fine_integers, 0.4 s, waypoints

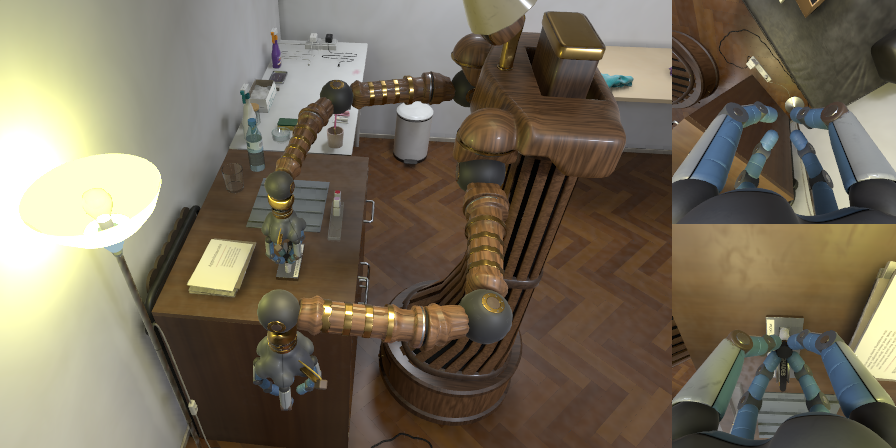R 621 280 929, 0 -1 -100, 77 -64 0, 19, tips 0 -19 178, 20 1 178, 0 20 179, -19 0 179. L 502 780 1018, 0 0 -100, -17 99 0, 33, tips 0 26 179, 26 0 179, 0 -26 178, -27 0 179. Base. Camera 311 1361 2062, 10 -74 -67, -99 -14 0
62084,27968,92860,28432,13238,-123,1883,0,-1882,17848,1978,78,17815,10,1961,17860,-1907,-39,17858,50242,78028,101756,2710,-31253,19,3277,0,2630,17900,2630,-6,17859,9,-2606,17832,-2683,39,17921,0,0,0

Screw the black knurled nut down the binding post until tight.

62034,27966,93051,28698,12624,-131,359,100,-1187,17488,1047,436,17375,-520,919,17315,-982,-488,17380,50224,78020,101774,2713,-31255,20,3293,0,2617,17905,2642,1,17857,0,-2618,17829,-2671,40,17923,-13,-6,3
